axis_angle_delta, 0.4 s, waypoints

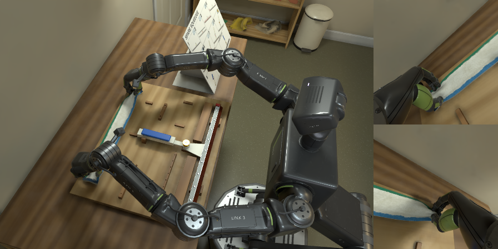R 699 -160 32, 2 1 -100, 97 -26 1, 2, tips 17 43 121, 23 61 124, 6 59 123, -10 41 57, -22 41 52. L 700 231 34, 1 0 -100, -100 10 -1, 20, tips 15 -25 124, 24 -62 126, 6 -59 126, -10 -40 66, -22 -39 60. Base. Camera 289 621 945, 13 -59 -79, -96 -27 4

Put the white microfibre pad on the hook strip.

right position: -0.1 0.0 -0.6; rotation: -0.15 0.98 -0.09 0.8; gripper: 0.1; thumb: 0.0 0.8 -0.3; index: -0.1 -0.9 -0.2; middle: 0.0 -0.7 -0.1; ring: 0.0 0.1 -0.1; little: 0.1 0.0 0.0
left position: -0.1 0.1 -0.7; rotation: 0.34 0.94 0.10 0.8; gripper: 0.0; thumb: 0.2 -2.1 -0.5; index: -0.1 1.3 -0.3; middle: -0.1 1.1 -0.4; ring: 0.0 -0.1 -0.2; little: 0.1 0.0 -0.3
